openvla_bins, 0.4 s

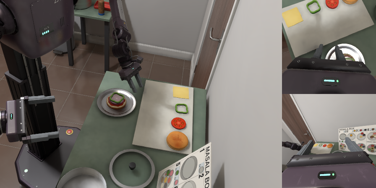R -256 65 822, 94 -9 32, 26 81 -52, 110. L -17 -32 1414, 37 84 39, -59 54 -60, 41. Base. Camera 1053, 9 -71 -70

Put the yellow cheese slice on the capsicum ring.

127 128 128 128 128 128 255 188 119 142 156 118 165 94 128 128 128
